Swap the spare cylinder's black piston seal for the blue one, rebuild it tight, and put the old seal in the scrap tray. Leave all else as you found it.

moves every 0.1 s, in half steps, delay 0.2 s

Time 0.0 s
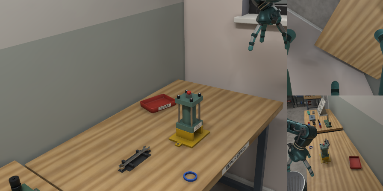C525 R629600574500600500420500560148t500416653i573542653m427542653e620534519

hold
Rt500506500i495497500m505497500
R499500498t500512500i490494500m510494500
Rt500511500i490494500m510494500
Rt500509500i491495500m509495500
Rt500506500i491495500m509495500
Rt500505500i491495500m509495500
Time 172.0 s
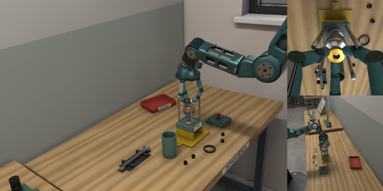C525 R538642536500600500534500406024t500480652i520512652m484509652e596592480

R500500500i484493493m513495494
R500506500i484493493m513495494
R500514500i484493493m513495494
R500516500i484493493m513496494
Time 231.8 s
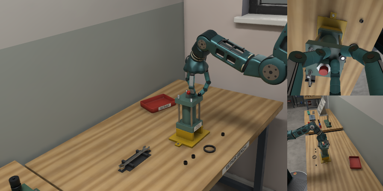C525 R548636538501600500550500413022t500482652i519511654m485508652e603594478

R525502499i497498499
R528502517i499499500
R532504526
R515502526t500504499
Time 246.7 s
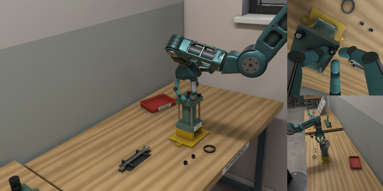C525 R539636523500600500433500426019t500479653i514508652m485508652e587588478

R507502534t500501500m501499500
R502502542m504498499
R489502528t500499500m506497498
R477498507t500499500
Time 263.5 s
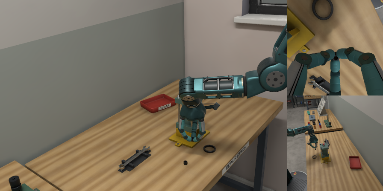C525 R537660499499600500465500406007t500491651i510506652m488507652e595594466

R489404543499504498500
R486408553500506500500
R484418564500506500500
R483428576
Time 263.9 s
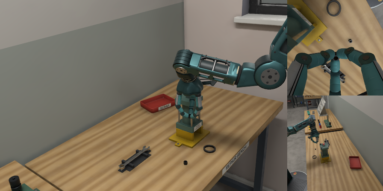C525 R535641506500600500463500407007t500491651i510506652m488507652e592592469

R478444586501504497500
R476462591502506499500
R478492586500506500500
R484516573500504500500
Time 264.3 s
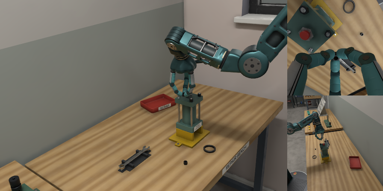C525 R531626526500600500459500409007t500491651i510506652m488507652e581584481

R491528542
R497530514
R500518500
hold
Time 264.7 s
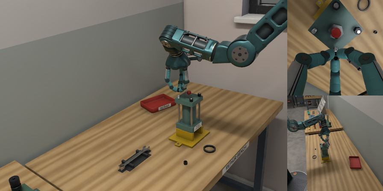C525 R529630536501600499457500410007t500491651i510506652m488507652e577579487

hold
hold
R500502500
R499502498
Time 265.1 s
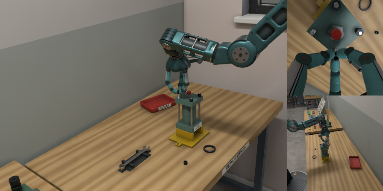C525 R529632536500600500457500410007t500491651i510506652m488507652e578580487

R499504498
R499506498
R500508500
R500508500
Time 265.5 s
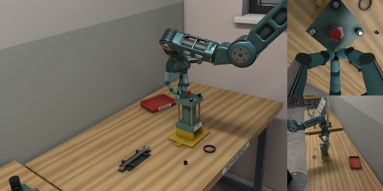C525 R529632536500600500457500410007t500491651i510506652m488507652e578580486

R501510502
R500510500
R500510500
R500508500
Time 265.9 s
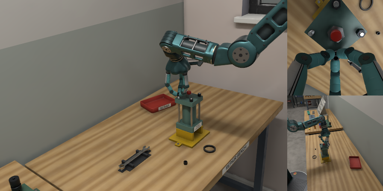C525 R529635536500600500457500410007t500491651i510506652m488507652e578580486

R500508500
hold
hold
R499502498t500516491i479488486m521488486
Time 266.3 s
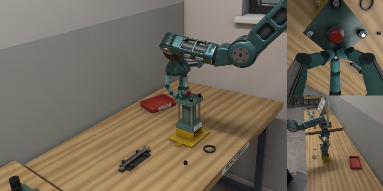C525 R529636536500600500457500410006t500491651i510506652m488507651e578580486

R499500496t500505497i493496496m508496496
Rt500499500i501500500m499500500
R500502496t500499500
R509502484t500499500i501501500m499501500
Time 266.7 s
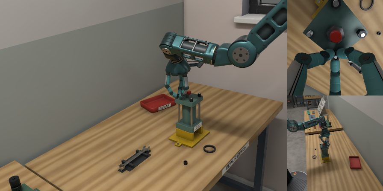C525 R528636536500600500457500410009t500489652i511507652m488507652e577580486

R516502476t500499500i502501500m498501500
R517502493t500499498i503502500m498501499
R508498520t500500498i502501500
R499498535
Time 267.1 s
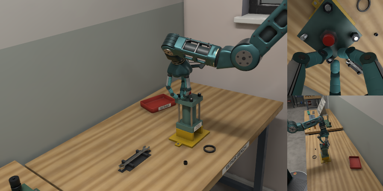C525 R530636533500600500457500410014t500486652i513507652m485509652e580582484

R492500540
R483500522m505497498
R473500498t500499501
R470498479t500498501i501500500m502499500
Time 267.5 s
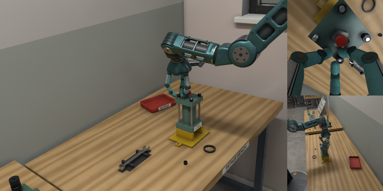C525 R530636539500600500457500410017t500485651i514508652m483510652e578580487

R469498469
R487498473i495497498
R513502478
R533502485i499499500
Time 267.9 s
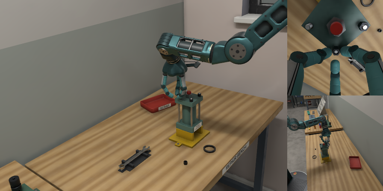C525 R525636535500600500457500410018t500484652i516510653m485509652e574577487

R544504487
R535500501t500506497
R513498521
R496500534t500501500
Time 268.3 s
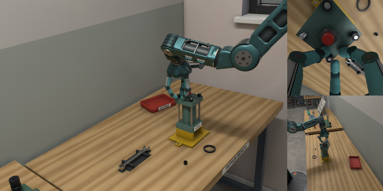C525 R531636533500600500457500410018t500482652i515508652m485509652e580582484

R488500541t500499501
R481502527m506497498
R477500501
R473496481m501499500
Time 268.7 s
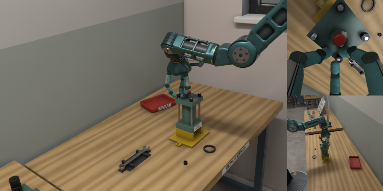C525 R529636539501600500457500410019t500483652i516509653m484509652e577579488

R471498471
R486500471i495497498m499501501
R511502479
R532502483i499500499
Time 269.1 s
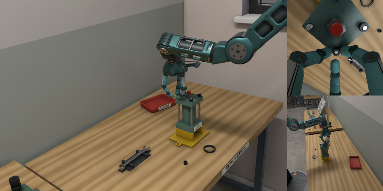C525 R525635535500600500457500410018t500483652i516509653m486508652e574577487

R542504488
R533502502t500506498
R513498521
R496500534t500501500m501499499
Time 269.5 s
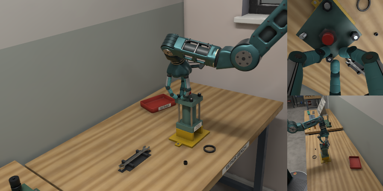C525 R531636533500600500457500410019t500483652i515508652m484510653e580582484

R488502541t500499500i501500501m504498498
R482502524m506497497
R477500501
R473496481m501500500
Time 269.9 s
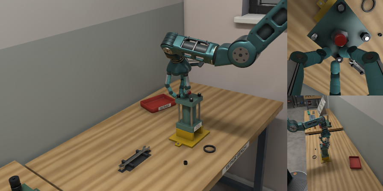C525 R529636539501600500457500410019t500483652i516509653m484509652e577579488

R470498469
R486500471i495497498
R513502478
R533502485t500501500i499500499
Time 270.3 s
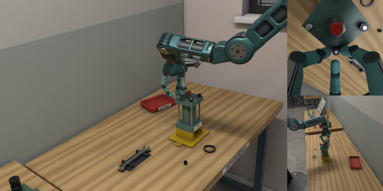C525 R525636534500600501457501410020t500481652i516509653m485509652e575578486

R542504488t500504499
R531500503t500506498
R511498522
R496500534t500501500
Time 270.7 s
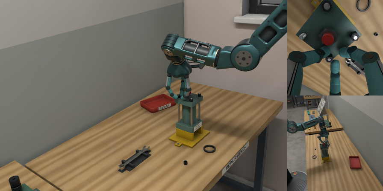C525 R531636533500600500457500410019t500482652i515509652m484509653e580582484

R488502541t500499501
R482502526m505497498
R477500501t500499500
R473496481m501500500
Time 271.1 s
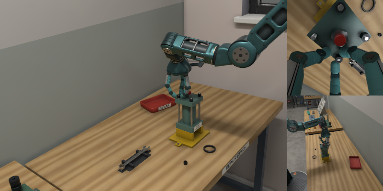C525 R529636538501600500457500410019t500483653i515509652m483510653e578580487

R471496471
R486500471
R513502478i497498499
R533502485i499499500
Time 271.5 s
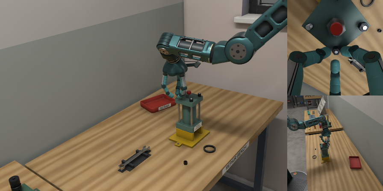C525 R525635535500600500457500410020t500482652i517510652m485509653e574577487

R543504489t500504499
R531500503t500506498
R511498522
R496500534t500501500
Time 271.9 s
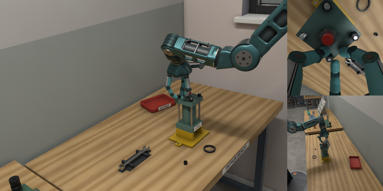C525 R531636533500600500457500410019t500481653i515509652m485509653e580582484

R488502541t500499500m503498498
R482502524
R477500501t500499500i501500500m503498498
R473496481m501500500
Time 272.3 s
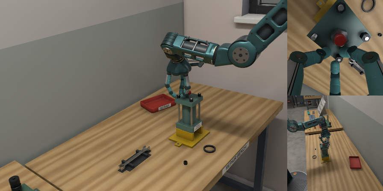C525 R529636539501600500457500410020t500482652i516509653m484509652e577579488

R471498471
R486500471i496498498
R513502478i497498499
R533502485i499499500
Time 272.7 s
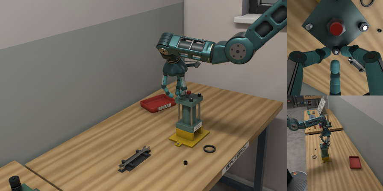C525 R525636534500600501457501410021t500481653i517510652m485509652e575578486

R542502488t500504499
R531500503t500506498
R513498523t500503499
R496500534t500501500
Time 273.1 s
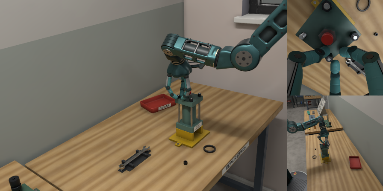C525 R531636533500600500457500410020t500481653i516509652m485509652e580582484

R489502539t500499500
R490502517m505497498
R490500487t500499500m504498498
R494498479m501499499
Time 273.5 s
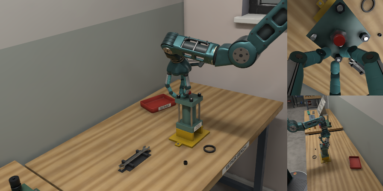C525 R529636538501600500457500410020t500482652i515509652m484509653e578580487

R497498486
Rm499500500
hold
Rm499500501
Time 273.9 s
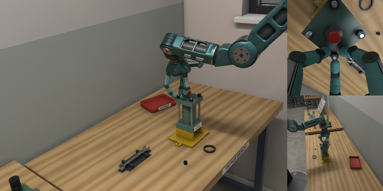C525 R529636535500600500457500410019t500482652i516509652m485509652e578580486

hold
hold
R500498500
R500500500
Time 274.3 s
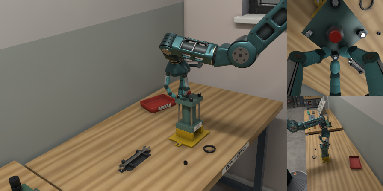C525 R529636536500600500457500410020t500482652i516509652m484509653e578580486

hold
hold
hold
R512500487
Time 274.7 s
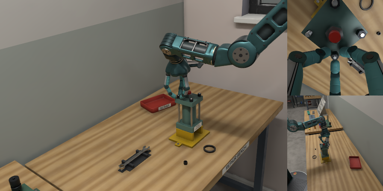C525 R528636535500600500457500410020t500482652i516509652m484509653e578580486

R518500476
R515500494
R508500520
R499500537
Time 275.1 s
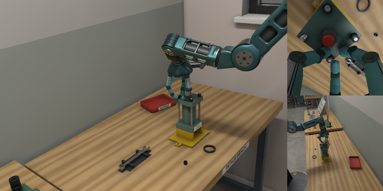C525 R531636533500600500457500410020t500482652i516509652m483510653e580582484

R492502540m503498498
R483502522m506497497
R475500497
R470498479m501500500
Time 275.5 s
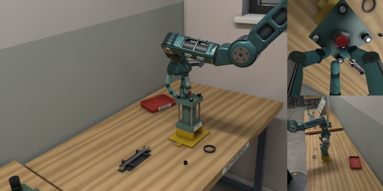C525 R529636539500600500457500410020t500482652i516509652m484509652e577579488

R469498471
R486500471
R513502478
R531502486
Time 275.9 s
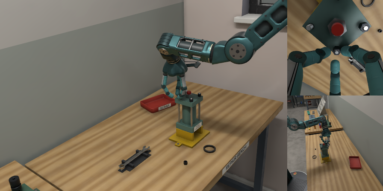C525 R525636534500600500457500410020t500481652i516509653m485509652e575578486

R541504488t500503499
R531500503t500505499
R511498523
R497500536t500501500
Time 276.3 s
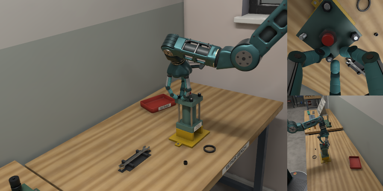C525 R531636533500600500457500410020t500482652i516509653m483510653e580583484

R489502543t500499500
R482502524m506497498
R476500499
R473498481501500502500m501499500
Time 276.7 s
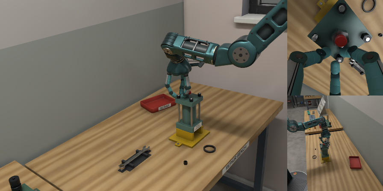C525 R530636539501600500457500410020t500482652i516509652m483510653e578580487

R471498471
R486500469m499500500
R510502477i497498499
R531502486
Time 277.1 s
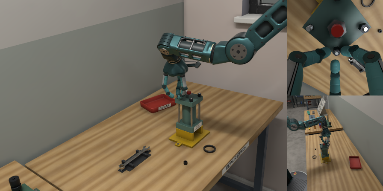C525 R525636534500600501457500410021t500481653i516509653m485509652e575578486

R539502491t500505499i500500499
R530500505t500506498i501500500
R511500523t500503499
R497500536t500500499
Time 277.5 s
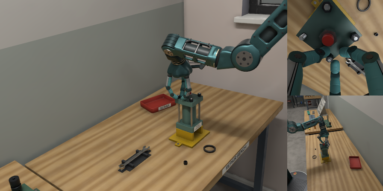C525 R531636533500600500457500410020t500481653i515509652m484509652e580582484

R488500541t500499500
R482502524m506496498
R477500501
R473498481m501499500
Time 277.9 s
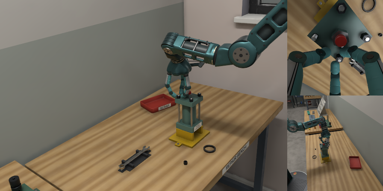C525 R529636539500600500457500410021t500482652i516509652m483510653e579580487

R471498471i497498499
R486500471
R511502479
R531502486
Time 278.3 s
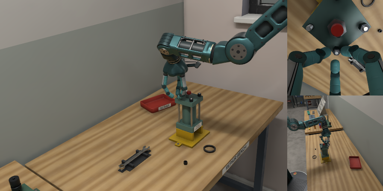C525 R525636535500600500457500410020t500482652i517510653m485509652e575577487

R543504489
R534502504t500505499i501500500
R512498519
R490500519t500501500m502499499
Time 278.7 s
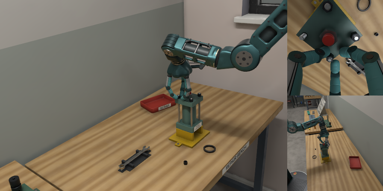C525 R531636533499600500457500410021t500482652i515509652m482510653e580583484

R479502513t500499500m505497498
R485502506t500499500
R497498503
Rm500500499
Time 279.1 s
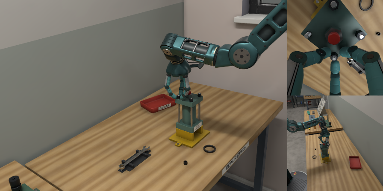C525 R528636535500600500457500410020t500482652i516509652m484509653e578581486

Rm499500500
hold
hold
R496502501
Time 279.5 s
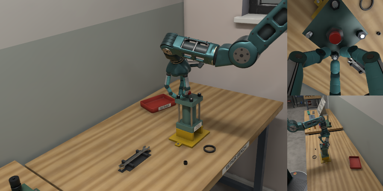C525 R529636535500600500457500410020t500482652i516509652m484509652e578580486

R497502499
hold
hold
R500500500
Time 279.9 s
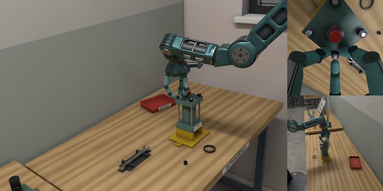C525 R528636535500600500457500410020t500482652i516509652m484509652e578580486

hold
R499494503t500494500i505503500m495503500
R500482500t500489500i509505500m491505500
R500472500i509505500m491505500
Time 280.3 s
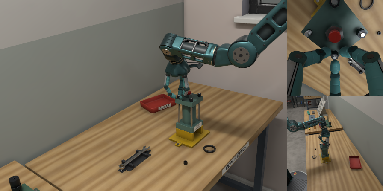C525 R528636535500600500457500410020t500482652i516509652m484509652e578580486

R502468499
R501466491500492500500
R501466476500480500500
R502482461500470500500
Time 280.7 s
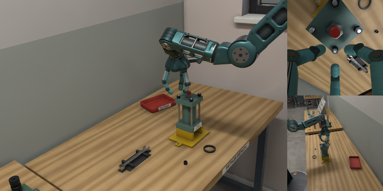C525 R528629535500600500459500409041t500471652i525515652m475515652e578580486

R503510447500466500500
R501532444500464500500
R501540444500464500500
R501544448500464500500
